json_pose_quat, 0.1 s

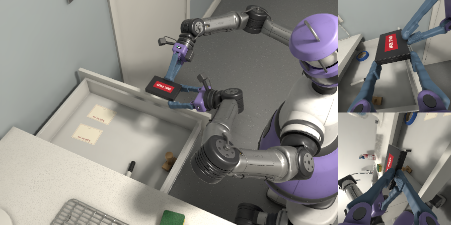R 539 114 247, 2 91 -42, 0 -42 -91, 2. L 485 160 222, 94 0 -35, 0 -100 1, 70. Camera 115 929 1212, 29 -55 -79, -90 -44 -2
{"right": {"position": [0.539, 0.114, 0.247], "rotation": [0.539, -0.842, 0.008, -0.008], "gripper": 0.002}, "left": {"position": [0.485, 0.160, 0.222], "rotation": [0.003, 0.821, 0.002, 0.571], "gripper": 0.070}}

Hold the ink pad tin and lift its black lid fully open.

{"right": {"position": [0.539, 0.114, 0.251], "rotation": [0.537, -0.843, 0.008, -0.007], "gripper": 0.000}, "left": {"rotation": [0.000, 0.821, 0.000, 0.572], "gripper": 0.061}}
